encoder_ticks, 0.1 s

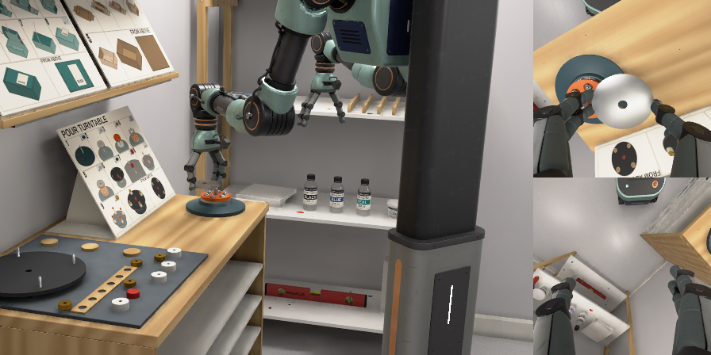R joints 36 -7 73 -6 -109 -88, 594 -181 227, 0 0 -100, 0 100 0, 126, tips 0 -75 146, 12 74 147, -12 74 147. L joints 17 3 79 2 -96 -72, 514 258 96, 0 0 -100, -32 95 1, 74, tips 0 47 145, 12 -44 147, -12 -44 146. Torso joints 936. Base. Camera -1189 1091 595, 83 -50 -25, -51 -86 3
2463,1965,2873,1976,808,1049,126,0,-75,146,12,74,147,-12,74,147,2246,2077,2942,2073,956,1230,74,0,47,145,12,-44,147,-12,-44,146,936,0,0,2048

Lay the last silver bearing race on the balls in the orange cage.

2462,1964,2875,1976,807,1049,126,0,-75,146,12,74,147,-12,74,147,2307,2020,2857,2020,986,1176,60,0,19,140,12,-21,144,-12,-23,144,936,0,0,2048
